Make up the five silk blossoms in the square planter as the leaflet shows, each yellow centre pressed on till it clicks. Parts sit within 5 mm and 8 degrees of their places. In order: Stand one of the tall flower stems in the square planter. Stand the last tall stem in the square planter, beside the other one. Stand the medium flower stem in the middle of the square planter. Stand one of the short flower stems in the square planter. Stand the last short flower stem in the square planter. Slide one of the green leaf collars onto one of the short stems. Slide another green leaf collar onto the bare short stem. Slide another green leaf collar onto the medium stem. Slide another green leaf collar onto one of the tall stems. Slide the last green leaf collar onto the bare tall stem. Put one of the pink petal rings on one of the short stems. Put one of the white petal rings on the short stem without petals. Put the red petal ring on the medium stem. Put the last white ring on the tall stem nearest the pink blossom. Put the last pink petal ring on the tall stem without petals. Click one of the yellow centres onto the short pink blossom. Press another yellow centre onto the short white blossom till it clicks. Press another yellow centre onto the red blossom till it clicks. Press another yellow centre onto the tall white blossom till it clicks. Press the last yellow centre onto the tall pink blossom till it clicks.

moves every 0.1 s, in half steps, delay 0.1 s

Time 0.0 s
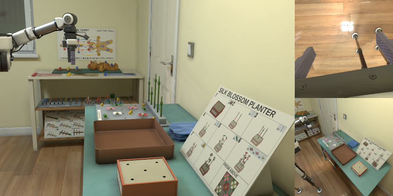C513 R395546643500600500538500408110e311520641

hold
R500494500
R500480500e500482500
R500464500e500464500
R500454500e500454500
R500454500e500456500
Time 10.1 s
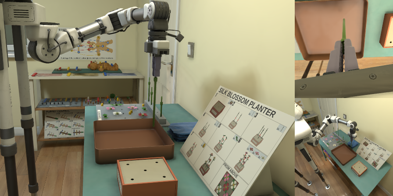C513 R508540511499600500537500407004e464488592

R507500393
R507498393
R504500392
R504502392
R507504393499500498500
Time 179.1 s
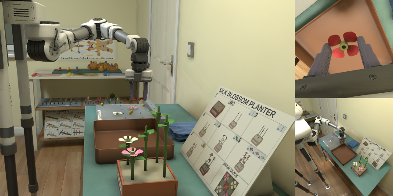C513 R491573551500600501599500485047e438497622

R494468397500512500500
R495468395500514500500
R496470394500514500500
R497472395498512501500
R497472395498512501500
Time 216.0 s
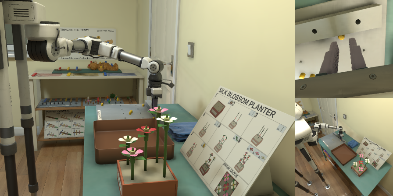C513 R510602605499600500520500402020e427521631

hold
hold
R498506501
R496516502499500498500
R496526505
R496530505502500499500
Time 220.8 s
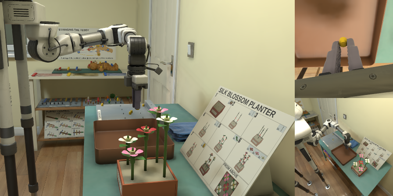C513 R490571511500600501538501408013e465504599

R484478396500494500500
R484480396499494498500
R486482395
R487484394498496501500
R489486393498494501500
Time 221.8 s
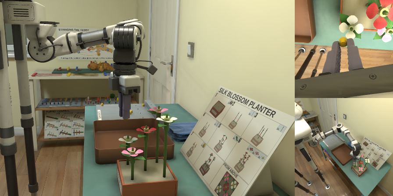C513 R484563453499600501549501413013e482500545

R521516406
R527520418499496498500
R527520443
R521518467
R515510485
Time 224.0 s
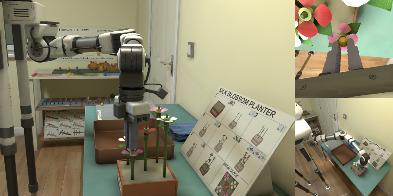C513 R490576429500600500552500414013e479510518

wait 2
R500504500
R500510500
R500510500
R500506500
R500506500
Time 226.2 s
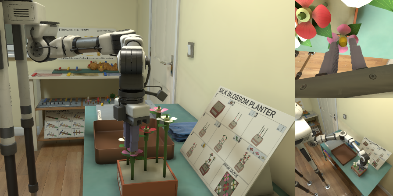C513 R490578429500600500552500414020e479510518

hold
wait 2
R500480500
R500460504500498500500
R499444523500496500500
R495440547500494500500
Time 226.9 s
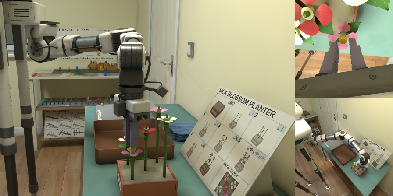C513 R490573430500600500552500415020e479508519

R495450577500494500500
R493466599500492500500
R492484610500492500500
R490494611501492502500
R491502613501492502500
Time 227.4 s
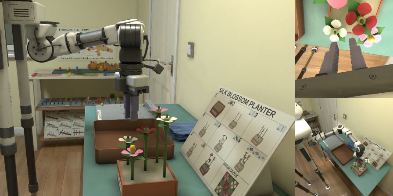C513 R489562451501600499557499418020e481500541

R491506613501490502500
R492510615501490502500
R491514613501492502500
R491516613501492502500
R491518613501492502500
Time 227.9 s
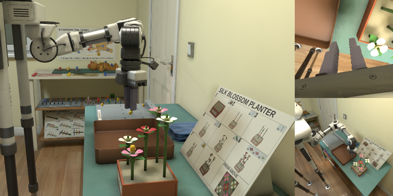C513 R487564481500600499564499423020e478498571

R493520612500492500500
R492520610502492499500
R492522610503492501500
R492524610501492502500
R492524610501490502500
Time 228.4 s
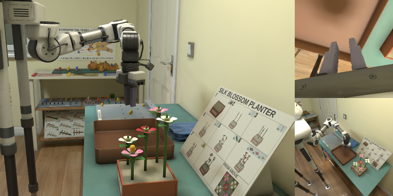C513 R485569511500600500569500428020e465500599

R492524610500490500500
R492526610500492500500
R492526610501492502500
R492526610503492501500
R491528608502492499500
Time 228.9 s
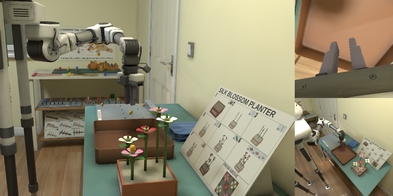C513 R483576541500600499575500434020e442503621

R493528607500492500500
R492530610501492502500
R492530610502492499500
R493530607502492499500e418518525
R493530607500490500500
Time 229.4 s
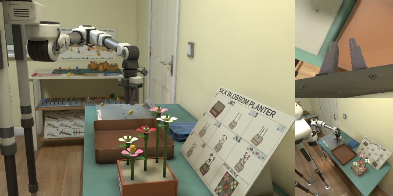C513 R480584571500600499580500440020e417507633

R493532607500490500500
R493532607503492501500
R493532607503492501500
R493534607500492500500
R492534606500492500500
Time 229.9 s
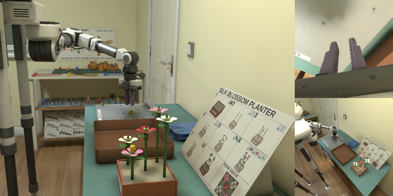C513 R479592600500600500585500447020e399511636

R494534600500492500500
R495530590502492499500
R495524568
R498514544
R500508522
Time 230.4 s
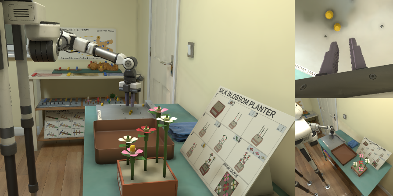C513 R477601625500600499588500452020e392515637

R500504509
hold
hold
hold
R501506502500492500500
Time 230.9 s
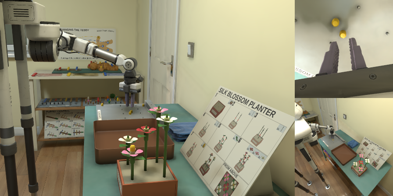C513 R477602628500600500588500452020e391516637

R502516504500484500500
R502524504500482500500e503524501
R501530502500482500500e501526502
R499530503500488500500
R501526502500494500500
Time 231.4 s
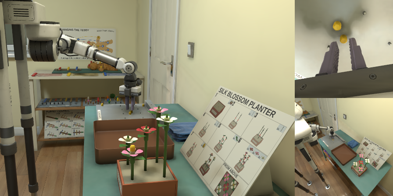C513 R477608628500600500594500465020e392520637

R500518500
R500512500500498500487
R500506500
R500504500
hold
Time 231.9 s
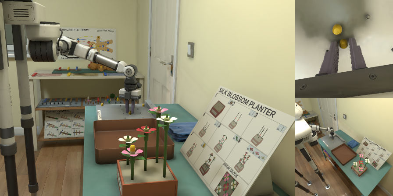C513 R477611629500600500594500467016e393522637

hold
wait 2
R500488500
R500476500
R502460495
R501450488
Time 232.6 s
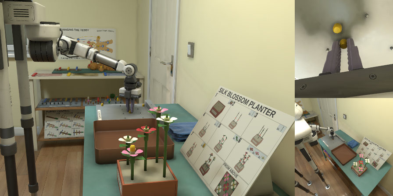C513 R477609629500600500594500467013e392521637

R502454486
R502466487
R501484493
R501494497
hold
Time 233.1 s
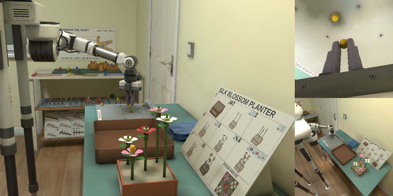C513 R478599626500600500594500467013e392515637

hold
R500492482500504500500
R502480461500508500500
R505470436500512500500
R507464418500516500500
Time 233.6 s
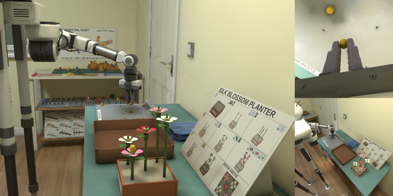C513 R478596620500600500593500463013e392514637

R506462404500518500500
R507462397498520501500
R508464394498520501500
R507468393498520501500e554492495
R509470392500520500500
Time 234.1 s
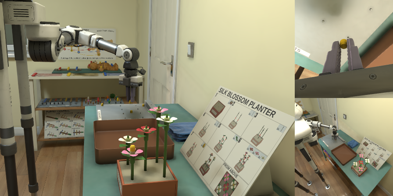C513 R480586593500600500585500447013e401507636

R509472392500518500500
R509474392500518500500
R506476391498520501500
R506478391498520501500
R508478390498520501500
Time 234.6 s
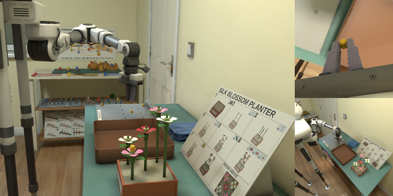C513 R482579564500600500574501433013e421504631

R508480390500520500500
R508482390499520498500
R508482390497518499500
R508484390498518501500
R508486390500520500500
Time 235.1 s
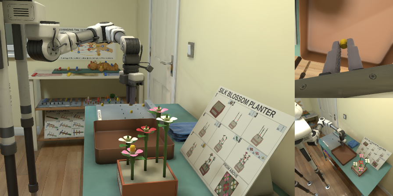C513 R484573534500600500561500421013e446502618

R507486388500520500500
R510488389500518500500
R510490389497520499500
R508492390497520499500
R507492388499520498500
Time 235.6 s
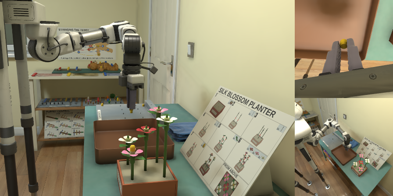C513 R486570504499600500545500411013e468501594

R507496388500520500500
R507498388500518500500
R508502390497518499500
R508504390497520499500
R507508397499518498500
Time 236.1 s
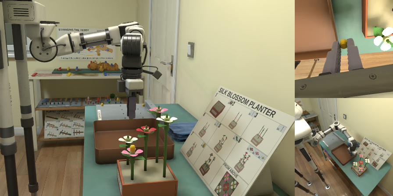C513 R488570474499600500528500404013e480502566

R507510406499514498500
R507510431499508498500
R505510457500504500500
R502506478
R502502490
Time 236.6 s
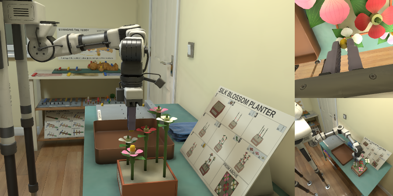C513 R489572454499600501519501402013e483505544

hold
hold
hold
R495504498
R488510495
R487510493
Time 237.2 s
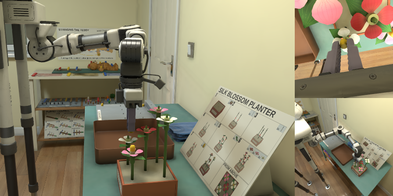C513 R488573453499600500519500402013e483506543

R491508496
R495506498
R497508499
R500510500
R500510500
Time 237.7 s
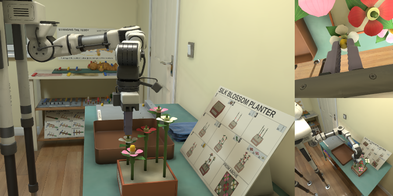C513 R486575452499600500519501402013e483507542

R500506500
hold
hold
R500506500
R500510500
R502510499
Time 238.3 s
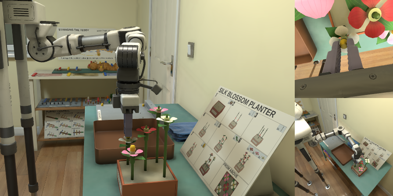C513 R486577452499600500519500402013e483508542

R502508499
R501510502
hold
R501506502
R500502500
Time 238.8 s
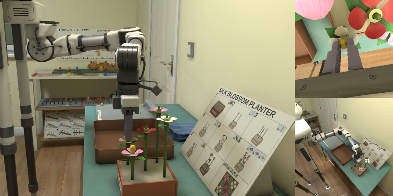C513 R487577453499600500519500402013e483508542

R500498500
R500494500
hold
R500496500
hold
hold
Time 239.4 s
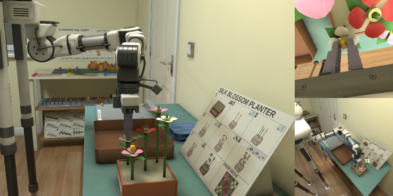C513 R487576453499600500519500402013e483507542

R500504500
R500508500500500500515
R500508500500500500507
hold
R500504500
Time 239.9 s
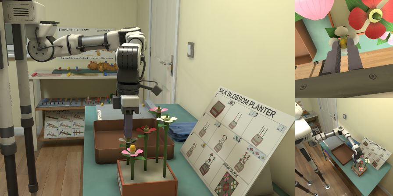C513 R487577452499600500519500402013e483508542

hold
hold
hold
hold
hold
R501484502
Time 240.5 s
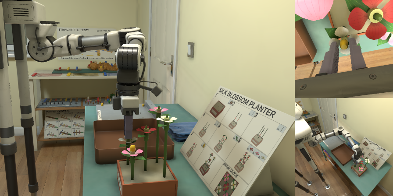C513 R487578452499600500519500402020e483508542

R500468504
R499468523
R496480549500498500500
R497490576500496500500
R495496595
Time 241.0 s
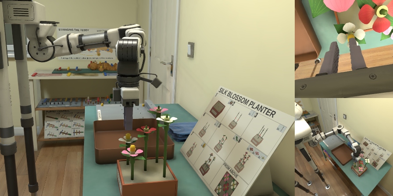C513 R486572458500600500520500402020e483505547

R495502607500498500500
R496506608500496500500
R496508608
R493510607501498502500
R493512607501496502500
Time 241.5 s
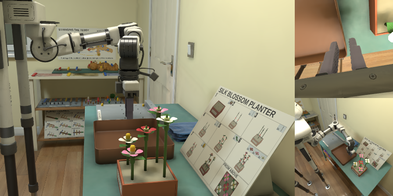C513 R485572486500600499522499403020e478503575

R496514608
R496514608501496502500e443508598
R495514607e437510591
R495514607502498499500e431510588
R493516607502496499500e423506585
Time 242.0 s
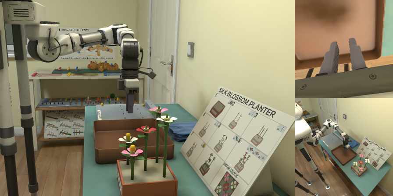C513 R484576515499600499525499403020e463504602

R493518607
R495518607501498502500
R495518607501496502500
R495518607
R495518607502496499500
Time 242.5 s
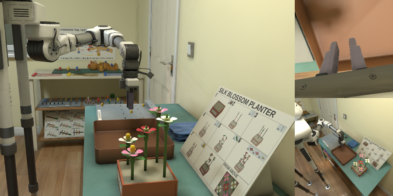C513 R482580544500600499528500404020e441506623

R495520607
R495520607500498500500
R495520607500496500500
R495522607
R495522607500496500500
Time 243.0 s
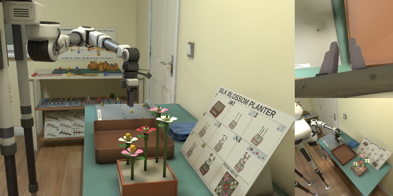C513 R481586573500600499531499405020e416508633

R495522607
R496522606502496499500
R494524605e451516505
R494526605
R494528605500496500500
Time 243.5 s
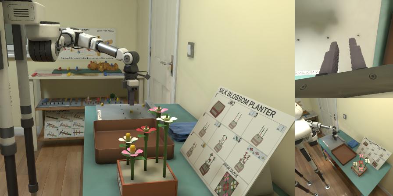C513 R480592601500600499534499406020e399511636

R495528604
R496528597502496499500
R497526585
R497522563
R497514542
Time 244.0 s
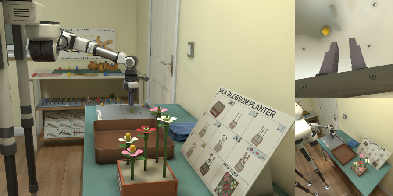C513 R478600628500600499536499407020e392515637

R499508521
R499504507
hold
R500500500
hold
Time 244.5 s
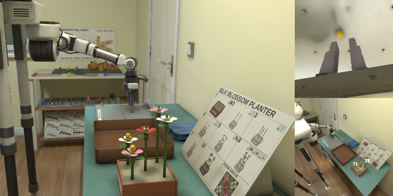C513 R478602634501600500536499407020e391516637

hold
R502508504
R503516505501500502500
R504524507
R502530508
R501530506
R500526504
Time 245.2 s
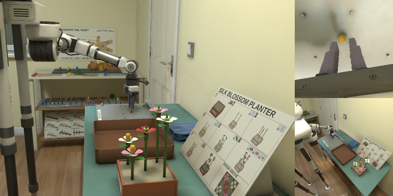C513 R479607635500600500536500407020e393519637

R501520502
R500512500500500500487
R500506500
hold
hold
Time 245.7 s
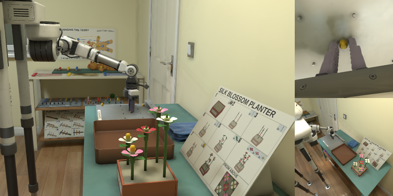C513 R479611636500600500536500407020e394522637

hold
hold
hold
hold
R500490500
R499476498
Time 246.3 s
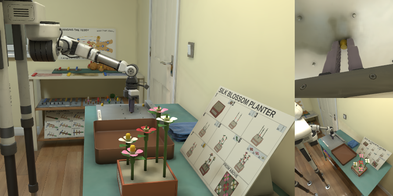C513 R479611636500600500536500407013e394522637

R502458495
R502450490e493478499
R500456487e493480499
R502466486e497484499
R503480492e500490500
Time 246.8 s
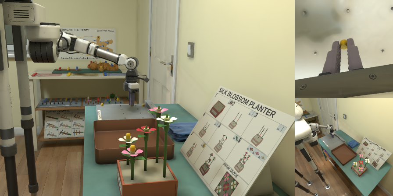C513 R479600633500600500536500407013e393517637

hold
hold
hold
R501494481
R504484460
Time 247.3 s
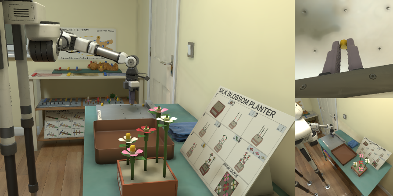C513 R479599632500600500536500407013e393515637

R505476436500502500500
R506470416
R506468402500502500500
R505468396498504501500
R504468394498504501500
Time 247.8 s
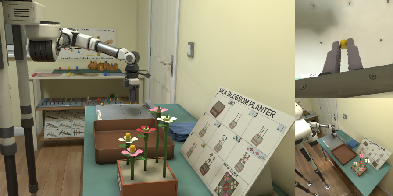C513 R480591611500600500535500406013e396511637

R504470394
R503472393498502501500
R503472393498504501500
R501472394
R501472394500502500500e569492482
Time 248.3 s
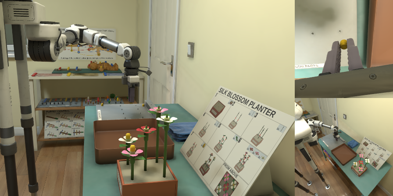C513 R481583583499600500532500405013e408505635

R503474393500504500500
R504474392
R503476393498502501500
R503476393498504501500
R503476393
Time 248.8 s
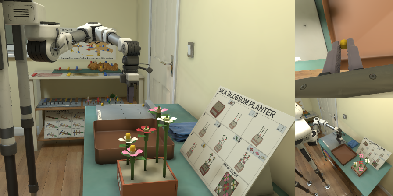C513 R481576554499600500530501405013e429502628

R504476392499504498500
R504478392
R506478391498502501500
R507478393498502501500
R507480393500504500500
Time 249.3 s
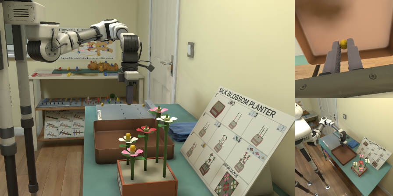C513 R483570524499600500527500404013e453499611

R507480393
R509480392497502499500
R512482392497504499500
R513484392
R515484391500502500500
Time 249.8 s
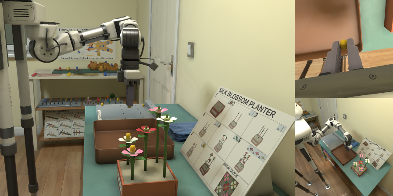C513 R485565495499600500524500403013e471496586

R516484392499504498500
R519486393
R523488393
R530492394500502500500
R537496397500504500500
